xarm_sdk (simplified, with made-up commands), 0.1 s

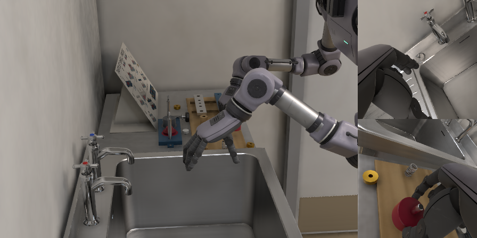R 367 -301 67, 1 1 -100, 61 79 1, 30, tips 14 14 124, 23 74 126, 5 44 64, -12 41 57, -28 39 52. L 519 425 292, 0 0 -100, -100 0 0, 96, tips 15 12 123, 26 -105 124, 5 -106 125, -16 -106 122, -40 -102 103. Base. Camera 634 1608 923, -3 -92 -40, -100 4 -3
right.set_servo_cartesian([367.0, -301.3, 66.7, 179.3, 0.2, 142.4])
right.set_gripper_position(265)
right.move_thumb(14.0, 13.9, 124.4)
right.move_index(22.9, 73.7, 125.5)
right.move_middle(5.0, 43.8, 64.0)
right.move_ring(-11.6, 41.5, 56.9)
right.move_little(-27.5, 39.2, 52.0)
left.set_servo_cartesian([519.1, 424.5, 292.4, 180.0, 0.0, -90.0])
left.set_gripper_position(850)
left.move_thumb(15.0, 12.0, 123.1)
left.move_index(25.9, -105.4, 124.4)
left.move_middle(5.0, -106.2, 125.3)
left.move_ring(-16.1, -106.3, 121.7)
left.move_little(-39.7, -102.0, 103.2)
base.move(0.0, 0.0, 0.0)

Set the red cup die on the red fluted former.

right.set_servo_cartesian([411.4, -307.2, 89.7, 179.2, 0.1, 142.3])
right.set_gripper_position(135)
right.move_thumb(16.4, 30.5, 121.5)
right.move_index(21.9, 56.9, 121.6)
right.move_middle(5.0, 44.6, 63.3)
right.move_ring(-11.6, 42.1, 56.5)
right.move_little(-27.4, 39.8, 50.9)
left.set_servo_cartesian([519.8, 424.5, 292.8, 180.0, 0.0, -90.0])
base.move(-0.2, 0.0, 0.0)
